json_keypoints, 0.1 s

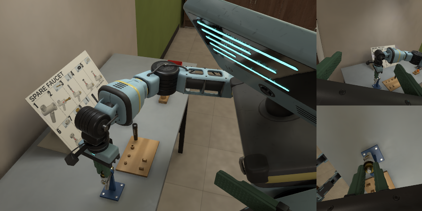R 539 24 156, 0 0 -100, 93 -36 0, 18. L 284 327 537, 80 -60 -7, -60 -79 -14, 110. Base. Camera 309 472 795, 10 -78 -62, -99 -14 1
{"right": {"points": [538.7, 23.9, 275.8, 521.0, 30.8, 155.8, 556.1, 17.4, 155.7]}, "left": {"points": [188.1, 398.3, 545.8, 245.0, 275.5, 528.1, 323.0, 377.8, 546.8]}, "base": [0.0, 0.0, 0.000]}

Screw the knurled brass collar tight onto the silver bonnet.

{"right": {"points": [538.6, 22.9, 275.9, 528.0, 34.9, 155.9, 549.0, 11.2, 155.8]}, "left": {"points": [188.1, 398.0, 545.9, 244.9, 275.2, 528.2, 323.1, 377.4, 546.8]}, "base": [0.0, -0.1, 0.000]}
